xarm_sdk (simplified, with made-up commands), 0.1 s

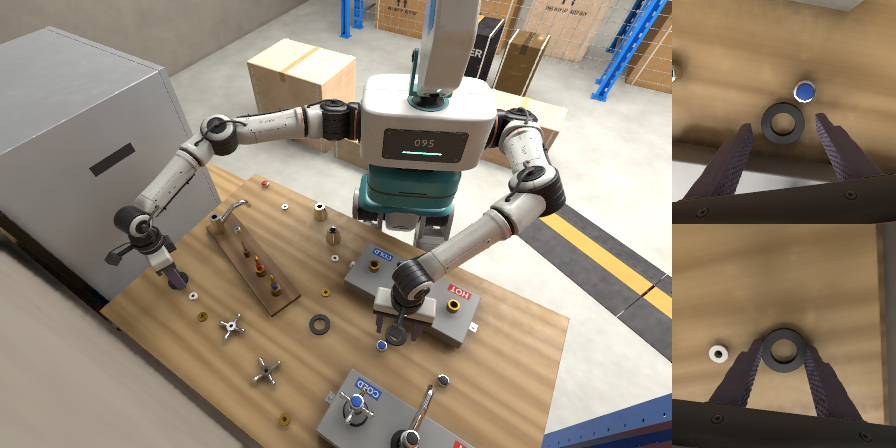R 431 -662 17, 0 0 -100, -71 -71 0, 51. L 521 -29 32, 0 0 -100, -13 -99 0, 76. Base. Camera 863 -117 870, -62 -10 -78, -13 99 -3
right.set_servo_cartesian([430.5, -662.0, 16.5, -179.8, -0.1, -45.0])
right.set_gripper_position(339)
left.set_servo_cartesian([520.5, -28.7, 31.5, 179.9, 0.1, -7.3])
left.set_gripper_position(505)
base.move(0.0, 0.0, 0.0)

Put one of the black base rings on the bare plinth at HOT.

right.set_servo_cartesian([430.5, -662.0, 15.5, -179.8, 0.0, -44.9])
right.set_gripper_position(274)
left.set_servo_cartesian([520.5, -28.7, 27.5, 179.9, 0.1, -7.3])
